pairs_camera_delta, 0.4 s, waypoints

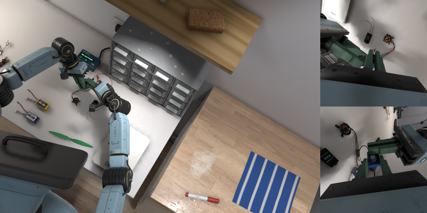R -303 -99 1517, -67 -48 57, -24 -58 -78, 33. L -339 -91 1519, 21 68 70, -92 -11 39, 7. Camera 1479, 17 -38 -91

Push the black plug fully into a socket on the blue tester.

R: position x=+0 y=-1 z=+0 rotation rx=+0.0 ry=+0.0 rz=+0.1 grip=-33 | L: position x=+0 y=-1 z=+1 rotation rx=+0.2 ry=+0.2 rz=-0.6 grip=+15
